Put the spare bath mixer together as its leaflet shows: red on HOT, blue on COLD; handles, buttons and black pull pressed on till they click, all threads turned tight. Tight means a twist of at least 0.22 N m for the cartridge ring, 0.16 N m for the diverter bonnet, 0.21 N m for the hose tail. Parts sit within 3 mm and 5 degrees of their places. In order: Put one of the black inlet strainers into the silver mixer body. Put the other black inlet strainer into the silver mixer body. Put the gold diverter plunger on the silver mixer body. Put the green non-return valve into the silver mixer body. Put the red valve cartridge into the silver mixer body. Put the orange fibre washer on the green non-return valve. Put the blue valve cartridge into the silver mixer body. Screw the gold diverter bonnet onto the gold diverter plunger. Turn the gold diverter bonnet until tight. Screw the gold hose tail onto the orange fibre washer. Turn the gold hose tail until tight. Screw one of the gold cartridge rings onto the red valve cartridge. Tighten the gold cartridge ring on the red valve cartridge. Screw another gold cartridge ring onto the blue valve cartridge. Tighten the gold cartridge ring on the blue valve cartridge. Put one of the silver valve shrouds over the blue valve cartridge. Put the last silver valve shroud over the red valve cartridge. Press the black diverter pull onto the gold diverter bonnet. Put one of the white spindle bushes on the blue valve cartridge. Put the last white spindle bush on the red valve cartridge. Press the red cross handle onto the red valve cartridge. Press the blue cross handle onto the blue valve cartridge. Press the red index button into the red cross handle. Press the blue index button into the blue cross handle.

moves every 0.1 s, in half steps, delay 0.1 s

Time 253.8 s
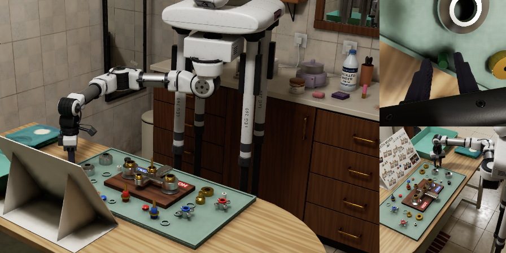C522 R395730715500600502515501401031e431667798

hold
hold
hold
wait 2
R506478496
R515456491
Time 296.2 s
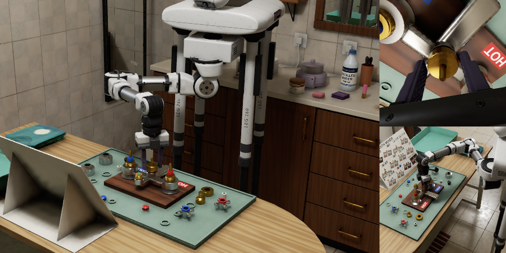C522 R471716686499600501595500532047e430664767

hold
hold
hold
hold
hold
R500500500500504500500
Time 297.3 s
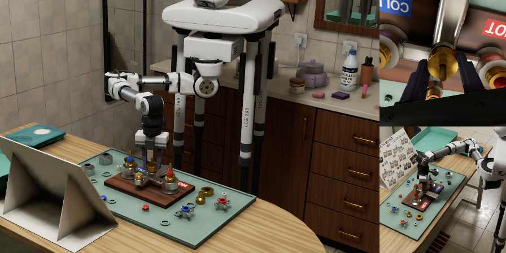C522 R471716686499600501593501463039e430663767

R500502500500610500500e500502500
R498500500500612500500
R498500500500612500500
R498500500500610500500
R500500500500610500500
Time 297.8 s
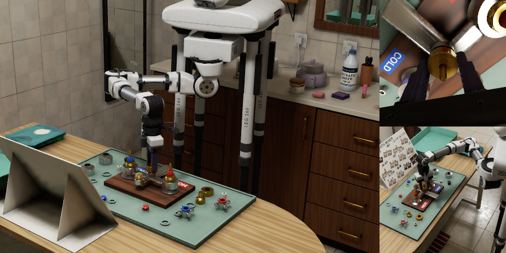C522 R471716686499600501527501404039e430662767

R500500500500612500500e500498500
R500500502500612500500
R498500502500610498500
R498500502502610498500
R500500502502610500500e500494500
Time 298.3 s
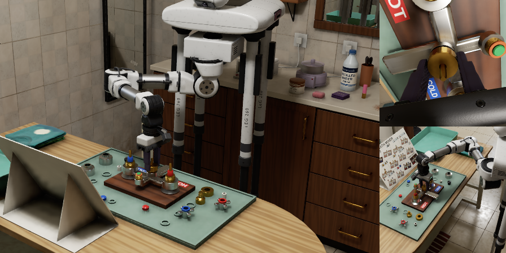C522 R471716686500600500431500427039e430661767

R500500502502610500500
R500500502502612500500
R500500502502612500500e500492500
R500500502502610498500
R500500502500610498500
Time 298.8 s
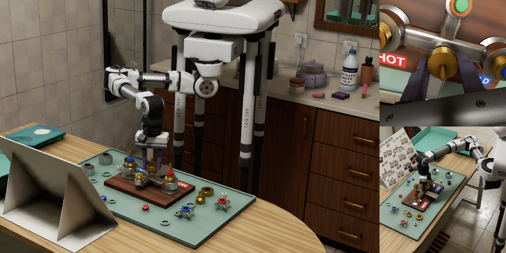C522 R471716686499600500405499531039e431658767

R500500502500610498500e500494504
R500500502500610498500
R500500502500612498500
R500500502500612498500e502494498
R500500500500610498500
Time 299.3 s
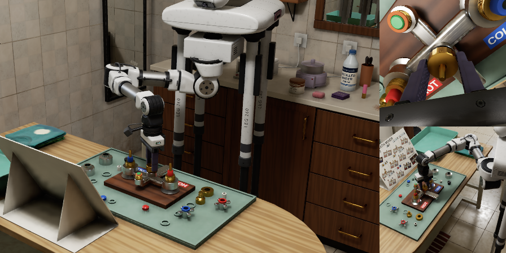C522 R471716686499600500478499598039e431656767

R500500500500610498500
R500500500500612500500
R500500500500608500500e500494502
R500500500500574500500
R500500500500530500500
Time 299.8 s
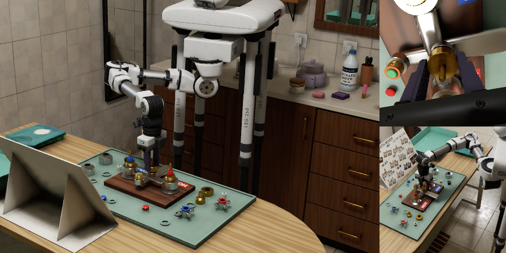C522 R471716686499600500562500579039e431653768

hold
hold
R500500500500500500510
R500500500500500500508
hold
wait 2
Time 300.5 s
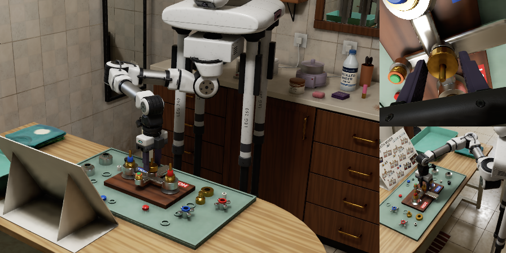C522 R471716686499600500566500575047e431653767

hold
R500500500500482500500
R500500500500440500500
R500500500500406500500
R500500500500392500500
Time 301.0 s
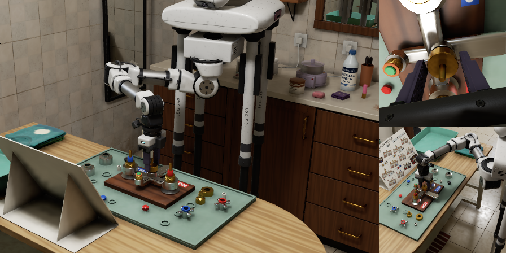C522 R471716686499600501533500594047e431654767

R500500500500390500500
R500500500500390500500
R500500500500390500500
R500500500500390500500
R500500500498388500500
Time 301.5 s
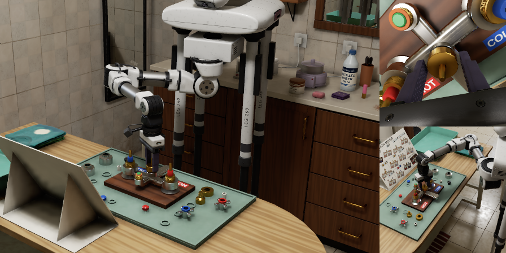C522 R471716686500600501437499577047e431657767

R500500500498388500500
R500500502500390500500
R500500500500390502500e500512496
R500500500500390500500
R500500500500390500500
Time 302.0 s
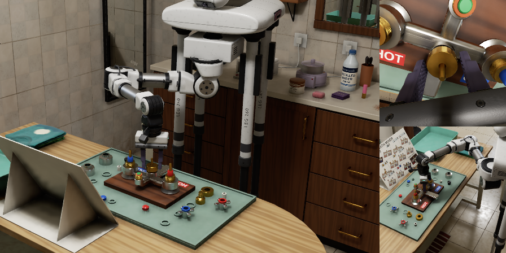C522 R471716686499600501400499495047e431659767

R500500500500390500500
R500500500500390500500
R500500500500390500500
R500500500498388500500
R500500500498388500500
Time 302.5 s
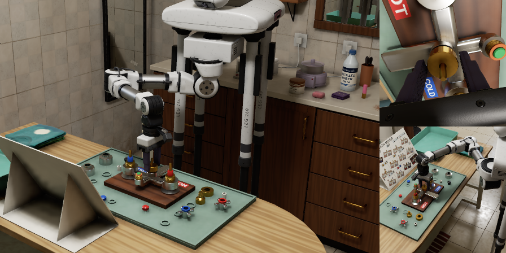C522 R471716686499600501452501412047e431660767

R500500500500390500500
R500500500500390500500
R500500500500390500500
R500500500500390500500
R500500500500390500500
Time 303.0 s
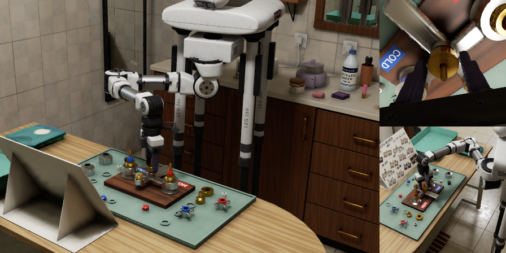C522 R471716686500600501559501419047e430662767

R500500500500390500500
R500500500500390502500
R500500500500388502500
R500500500500388500500
R500500500500406500500
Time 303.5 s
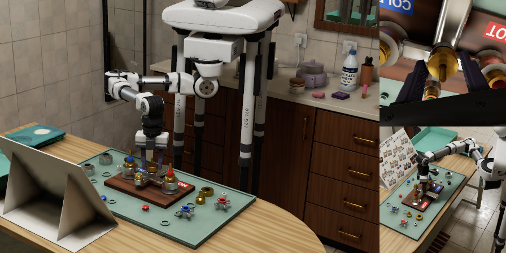C522 R471716686499600501600501510047e430663767

R500500500500450500500
R500500500500484500500
hold
R500500500500502500480
hold
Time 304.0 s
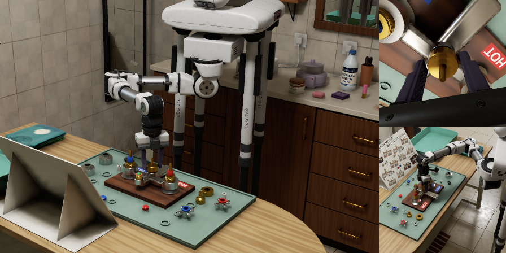C522 R471716686499600501595500532047e430663767

hold
hold
hold
hold
R500500500500516500500e500510498
R500500500500558500500
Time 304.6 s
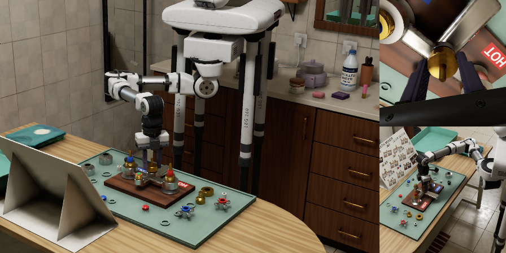C522 R471716686499600501595500530039e430663767

R500502500500594500500
R500502500500608500500
R500502500500612500500
R500502500500612500500
R500502500500610500500e500498500
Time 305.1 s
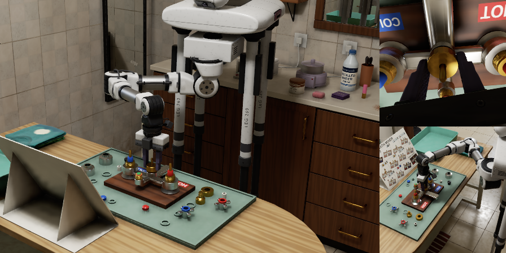C522 R471716686499600500583501445039e430663767

R500502500500610500500
R500500500500610498500
R498500500500610498500e500498502
R498500500500612500500
R500500500500612500500
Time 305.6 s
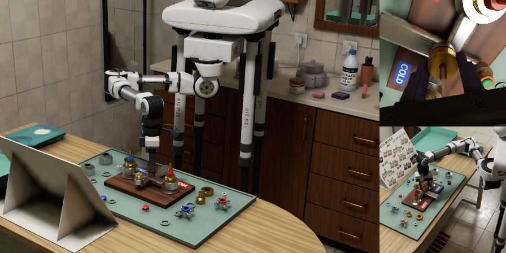C522 R471716686499600501497501400039e430662767

R500500500500610500500e500498500
R500500502500610500500
R500500502500612500500
R500500502500612500500
R500500502500610500500e500500500
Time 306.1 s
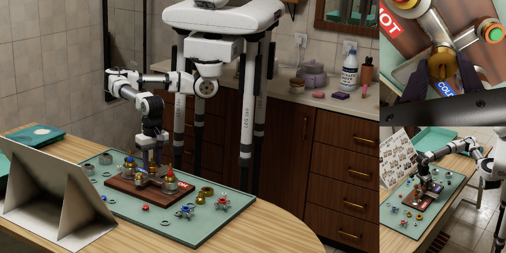C522 R471716686499600500408499461039e431660767

R500500502502610498500
R500500502500610498500
R500500502500610500500
R500500502502610498500
R500500502502612498500
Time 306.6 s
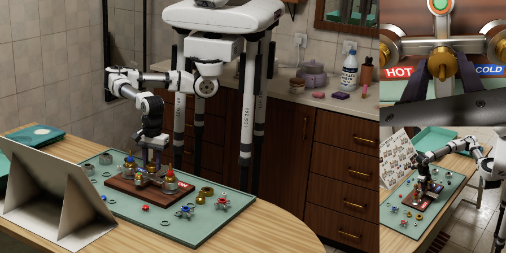C522 R471716686499600500413499550039e431659767

R500500502500612500500e500496502
R500500502500610500500
R500500502500610498500
R500500500500610498500
R500500500500612500500
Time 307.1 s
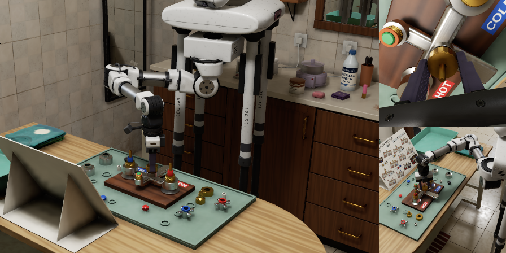C522 R471716686499600500508500600039e431656767

R500500500500612500500e500494502
R500500500500594500500
R500500500500550500500
R500500500500516500500
hold
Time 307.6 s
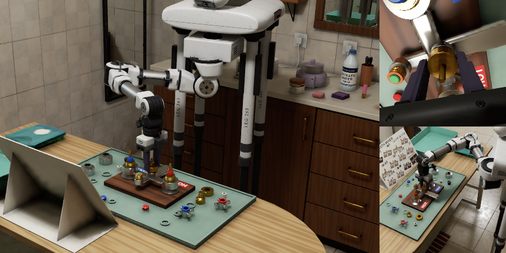C522 R471716686499600500567500575039e431654767

hold
R500500500500498500510
R500500500500500500508
hold
hold
R500500500500484500500
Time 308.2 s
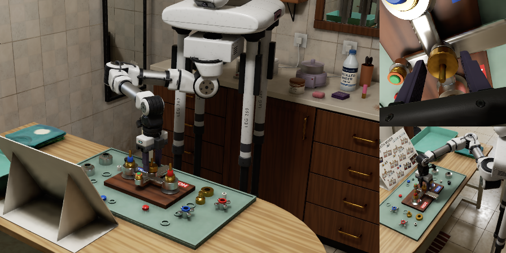C522 R471716686499600500567500574047e431654767

R500500500500446500500
R500500500500414500500
R500500500500400500500
R500500500500398500500
R500500500500400500500
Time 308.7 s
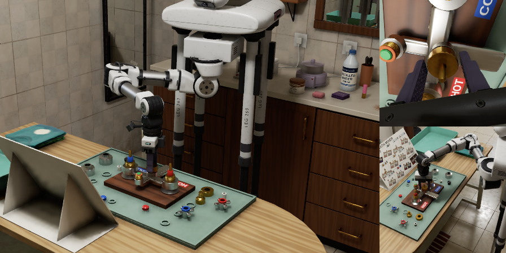C522 R471716686499600500509500600047e431655767

R500500500500400500500
R500500500500400500500
R500500500500400500500
R500500500500400500500
R500500500500400500500e498514502
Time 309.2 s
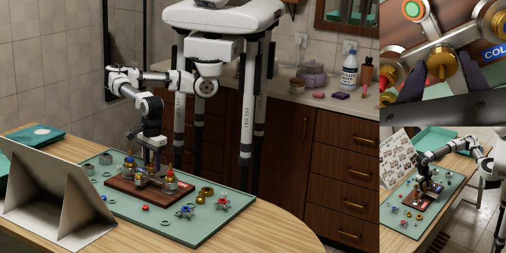C522 R471716686500600501425499567047e431657767

R500500500498400500500
R500500500498400500500
R500500500500398500500
R500500500500414502500
R500500500500454500500
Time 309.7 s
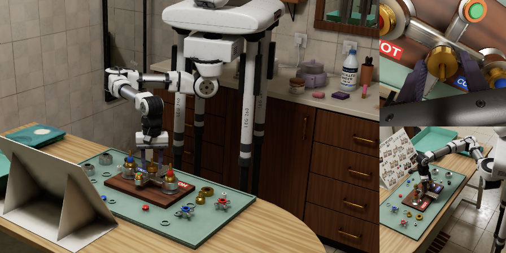C522 R471716686500600501402500480047e431660767

R500500502500486500500
hold
R500500500500500500480
hold
hold
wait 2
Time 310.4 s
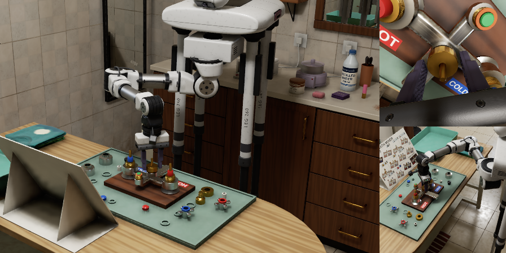C522 R471716686500600501405500468040e430660767

hold
R500502500500514500500
R500502500500546500500
R500502500500572500500
R500502500500584500500e500502500
